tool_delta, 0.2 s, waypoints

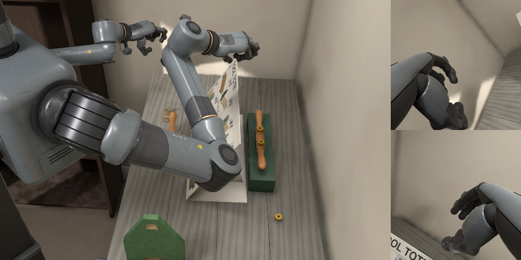R 130 671 1022, 29 86 41, 93 -36 10, 45, tips 17 16 124, 26 77 125, 6 78 125, -13 41 66. L -137 797 1275, 33 87 35, -68 48 -55, 21, tips 17 -20 108, 26 -72 109, 6 -44 75, -13 -40 67. Base. Camera 1063, 0 69 73, 100 0 0

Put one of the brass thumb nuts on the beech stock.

R468539478497496490501t500500500i500500500m500500500r500500500 L500500500t500500500i500500500m500500500r500500501 B500500500
